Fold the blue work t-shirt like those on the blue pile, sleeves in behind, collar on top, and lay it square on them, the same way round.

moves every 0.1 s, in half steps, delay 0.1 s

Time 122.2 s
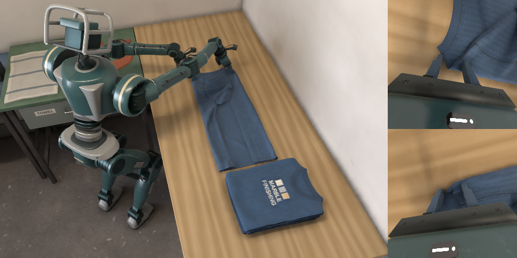C549 R547823641546589506521495402044e490760571 L494824627546588506521495402047e394773627

L500508500
R500510500500500500503
hold
hold
R500510500499500501497
hold
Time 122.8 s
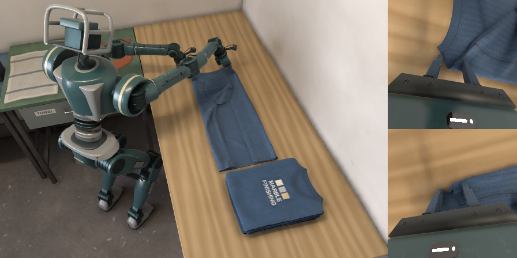C549 R547823641547588506521496402046e490760571 L494824627547588506521495402046e394773627

hold
hold
hold
R500510500500500500490 L501508501499500501460
R500510500500500500490 L501508501499500501460
R500510500499498501490 L499508501501500501460
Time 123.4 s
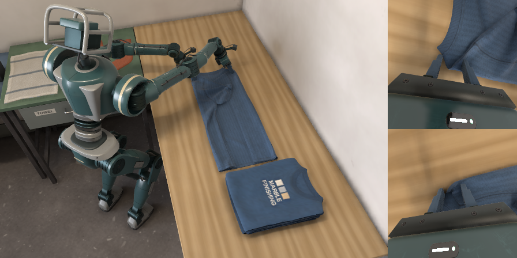C549 R547823641547588506521495402036e490760571 L494824627547588505521495402043e394773627

R500510500499498501490 L499508501501498501490
R499510501501500501490 L499510504501498501490
R499510501501500501490 L499510504500500503490
R499510501500500503491 L500510503500500503490
R499510501499500501492 L499510504501500501492
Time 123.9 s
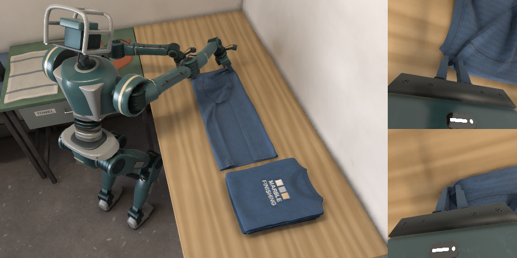C549 R547823641547588506521495402017e491759571 L494823626547588505521495402016e394773627

R500510500499500501495 L500510503501500501493
R500510500500500500495 L500510503501500501493
hold
L500508503499500501500
hold
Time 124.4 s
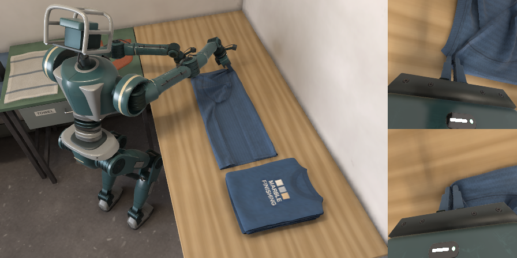C549 R547823641547588506521495402006e491759571 L495823627547588506521495402007e394773627

R500510500500500503490 L499510501
hold
hold
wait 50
R501506499 L499506501
R501496499e500492500 L499496501e501488499
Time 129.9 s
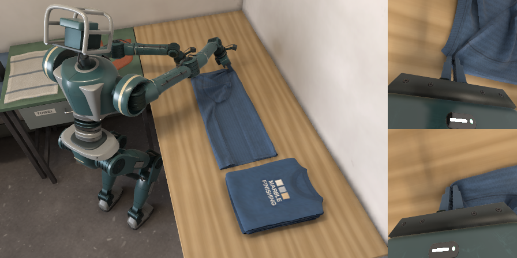C549 R547823641546588506521496402005e491759571 L494823627547588505521495402006e394773627

R501482499e499476501 L500480500e503474497
R500464500e499460501 L500462500501500501490e503460497
R500450500e501452499 L500450500e500454500
R500444500e503450497 L500446500e500452503
R500454500e501458499 L500456500e499458501
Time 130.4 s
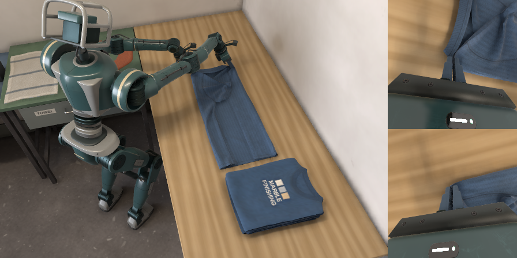C549 R547814641546589506521496402005e491752571 L495815627546589506521495402004e394766627

R500460500e500462500 L499462501e499462501
R500466500e499464501 L499464501e500464500
R500462500e499462501 L500460500e500460500
R500460500e499460501 L500460500e500460500
R500462500e499462501 L500464500e500462500
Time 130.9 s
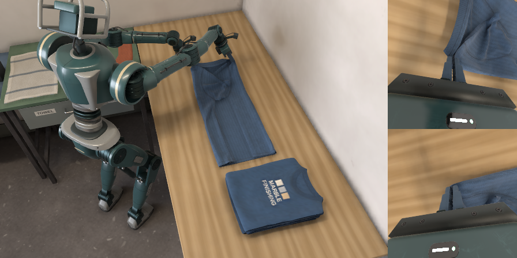C549 R547803641546589506521496402005e491741571 L494804627546589506521495402004e394755627

R500462500e500462500 L500462500e500462500
R500464500e500464500 L500464500e500462500
R500462500e500462500 L500462500e500462500
R500464500e499464501 L500464500e500464500
R500470500e499468501 L500470500e499468499
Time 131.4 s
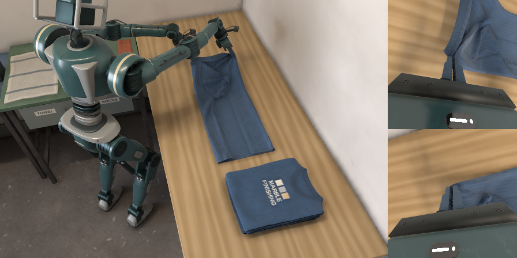C549 R547793641546589506521496402005e491731571 L494794627546589506521495402004e394745627

R500480500e496476504 L500480500e500472497
hold
hold
hold
hold
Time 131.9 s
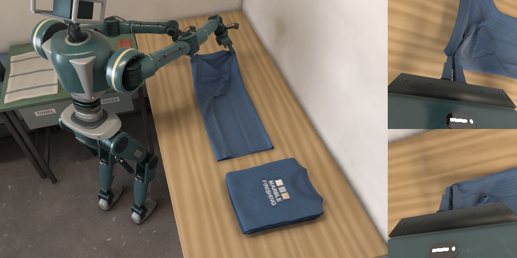C549 R546790641546589506521496402005e491726571 L494791627546589506521495402004e394739627

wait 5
R501498499 L500496500
R503484497499500499500 L499482499499498499500
R503466494497500497500 L498466496497498497500
R500456494497500497500 L500458494497500497500
R501456493497500497500 L501456493497500497500
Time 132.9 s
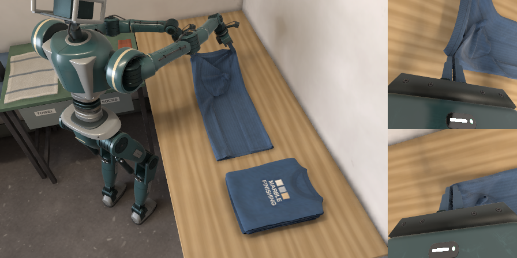C549 R547787641547588505521495402005e492724570 L494787626547588505522494403004e393738628

R503454491497500497500 L503454491497500497500
R501450490497500497500 L501450490498500496500
R500446489497500497500 L502446486497500494500
R502444486497500497500 L502446483
R504444481497500497500 L504444481498500496500
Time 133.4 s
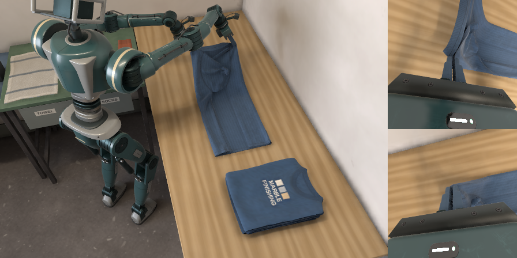C549 R547774638549587503521492403005e495716566 L495774624550587503521492403004e393734630

R505446477497500497500 L505444477497498494500
R506446476497500497500 L505446477497498494500e504472501
R506448473496500496500 L506446473497500494500
R505450469 L508450469497500494500
R506454467497500497500 L506454464497500494500
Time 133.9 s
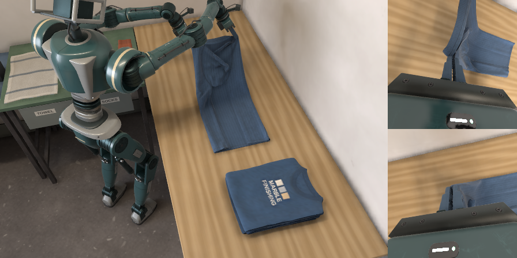C549 R549760633552586501522489403005e498708560 L496760618554584502522489403004e394727630

R507456466 L506456464500500494500
R506458467497500497500 L506458467498498496500
R506462467 L506462470497498494500
R505466472 L506466473
R505470474499500499500 L505470474498500496500
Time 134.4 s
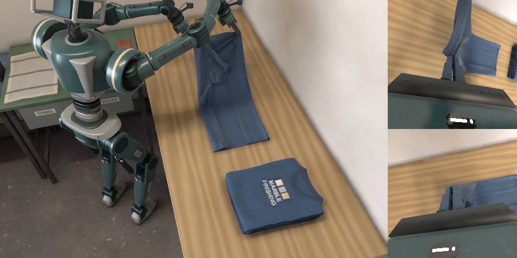C549 R550748624553585500521486403005e502701551 L498749610558582501522486403004e396723628

R505476480497500497500 L505476477
R504486487 L504486487500500497500
hold
hold
L499500501
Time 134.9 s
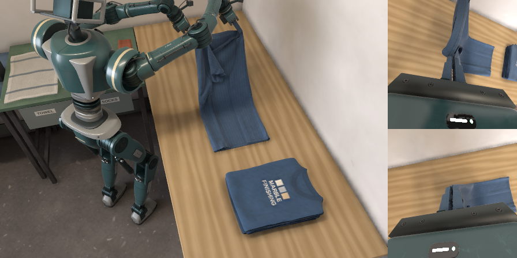C549 R552743619554584499521485403005e503699547 L499744605560580501522485404004e397720626

hold
hold
hold
hold
hold
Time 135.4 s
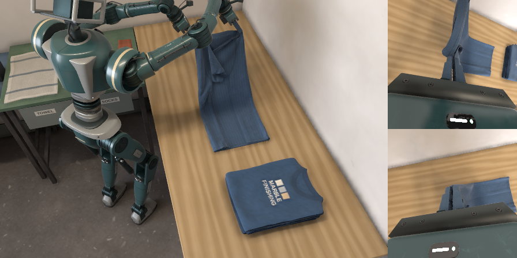C549 R551743619554584499521485403005e503699547 L499744605560580501522485404004e397720626

hold
hold
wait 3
B497497500
B490490500
B482483500
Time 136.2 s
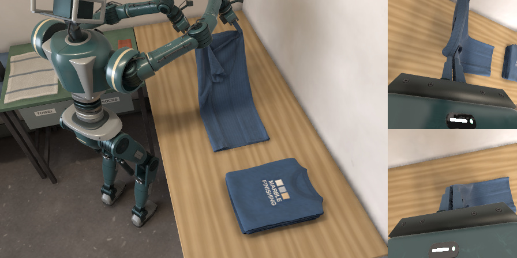C549 R552743619554584499521485404005e503699547 L499744605560580501521485404004e397720626

B475476500
B471471500
B468467500
B466466500
B465466501
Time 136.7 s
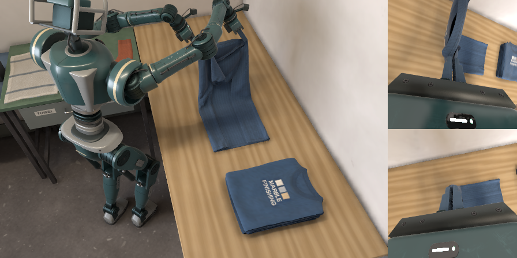C549 R557743597554584499521485404005e509699524 L505744582560580501522485404004e403721603

B467468501
B471472500
B477477500
B484484500
B492491500
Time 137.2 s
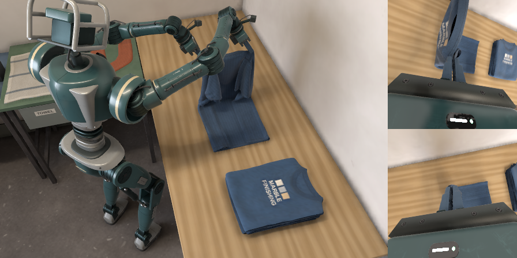C549 R561743578554584499522485403005e512699507 L509744564560580501522485404004e406720586

hold
hold
hold
hold
hold
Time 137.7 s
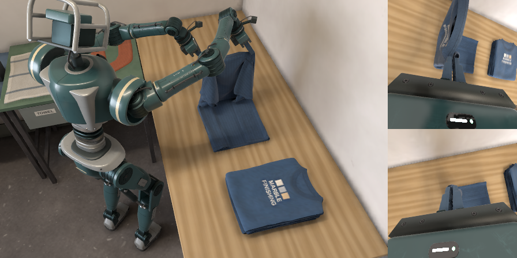C549 R561743577554584499521485404005e513699504 L509744563560580501522485404004e407720584

hold
hold
hold
hold
hold
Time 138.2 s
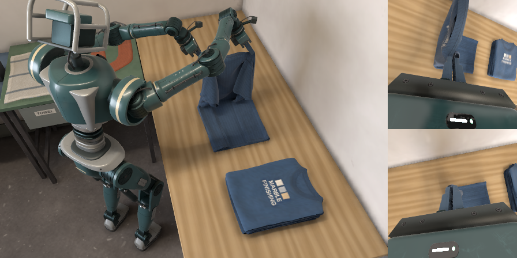C549 R562743577554584499521485404005e513699504 L509744562560580501522485404004e407720583

hold
hold
hold
hold
hold
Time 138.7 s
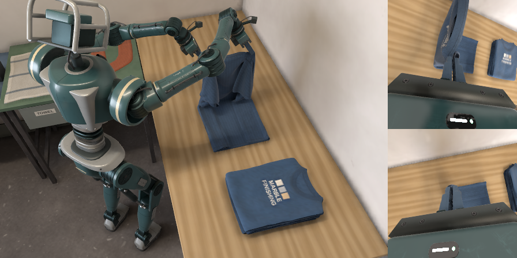C549 R562743577554584499521485404005e513699504 L509744562560580501522485404004e407720583

hold
hold
hold
hold
R500508497 L500508497
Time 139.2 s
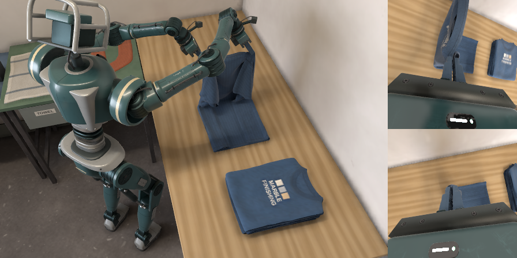C549 R562743577554584499521485404005e513699504 L509744562560580501522485404004e407720583

R500516494501500499500 L500516494
R501524493503500497500 L500524494501500501500
R501526493503500497500 L500526492
R501530490501500496500 L500530489501500501500
R501530490501500496500 L498532490503500500500
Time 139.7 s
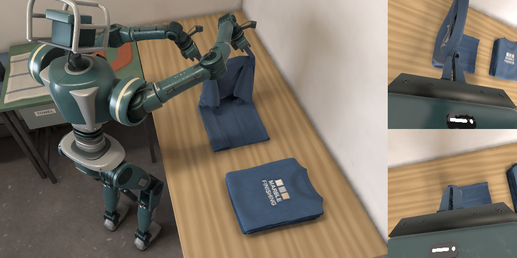C549 R562748575556583501521486403005e515700502 L509749561559581501522486403004e407723583

R501530490503500497500 L500530492
R503528491503500497500 L500528492
R501524493503500497500 L500524492501500501500
R501520493503500497500 L500520494
hold
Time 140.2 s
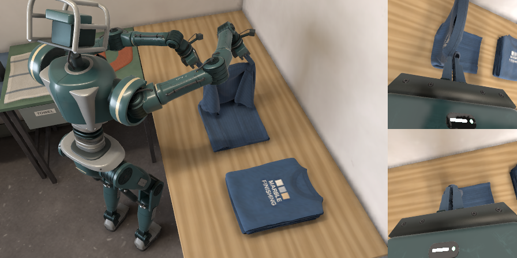C549 R562756573559581503521488403005e517704497 L509757558559581503521488403004e408727582

R499504499 L500504500
hold
hold
hold
hold
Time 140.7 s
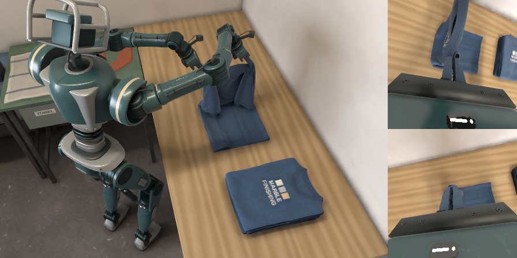C549 R562757573559581503521488403005e517704497 L509757558559581503522488403004e408728582

hold
hold
hold
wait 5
L499500501
R499500504 L497500503 B500500499
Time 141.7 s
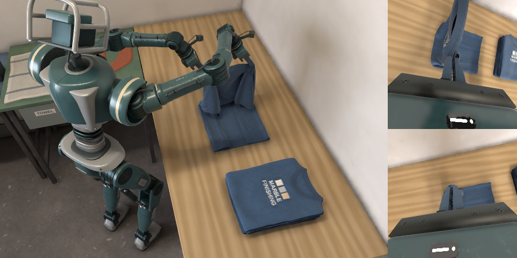C549 R562757573559581503521488403005e517704497 L509757558559581503522488403004e408727582

R497500509 L496500504 B501501497
R496500510500498500500 L495500506500498500500 B501501495
R493500513 L495500509 B501501494
R491500516500496500500 L493500510500496500500 B501500492
R491498519500496500500 L492500512500496500500 B501500491
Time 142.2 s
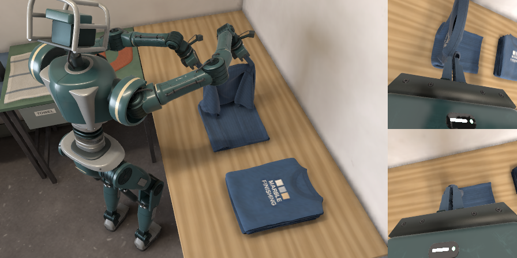C549 R562757573559581503521488403005e517704498 L509757559559581503521488403004e408728584

R489500523500496500500 L490500513500496500500 B502501489
R487500526500496500500 L489500517500496500500 B502501488
R484500529499494499500 L488498519500494500500 B502501487
R485500530499494499500 L486500520500494500500 B502501486
R483500533500494500500 L485500519500494500500 B502502484
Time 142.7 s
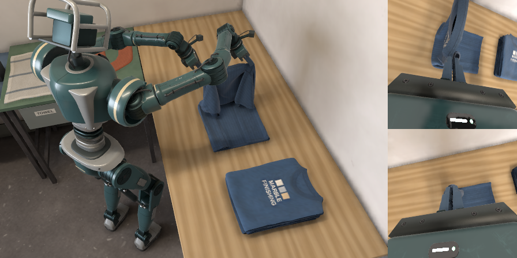C549 R562756573559581503521488403005e515704498 L509757559559581503521488403004e409728587

R480500536500492500500 L484500523500492500500 B502502483
R480500539500492500500 L482498525500492500500 B503501482
R481498540501492499500 L481498526500492500500e482496522 B503501481
R479500543500492500500 L482500527499492501500e482494522 B503502479
R474500545500492500500 L481500529499492501500 B503502478
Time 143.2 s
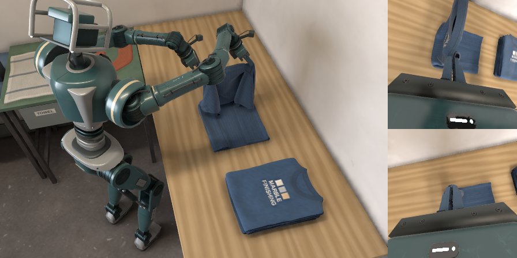C549 R562756573559581503521488403005e513704498 L509757559559581503521488403004e411729591

R473498546500492500500 L478500529500490500500 B504502478
R476500546500490500500 L478502529500490500500 B504502478
R476502549500490500500 L478502532500490500500 B503502477
R475500550500490500500 L477500533500490500500 B503502476
R472498550501490499500 L475498532500490500500 B504502475
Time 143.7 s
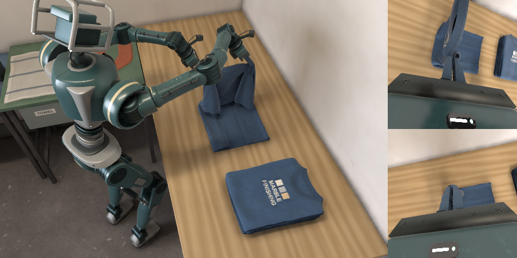C549 R562757573559581503522488403005e510705499 L509757559559581503522488403004e415729597

R473498552501490499500 L477498533500490500500 B504502475
R472502553500490500500 L480500533500490500500 B504502475
R472500553500490500500 L477500533500490500500 B504502475
R470500552500490500500 L474500533500490500500 B504502475
R472500553500490500500 L476500535500490500500 B504502474
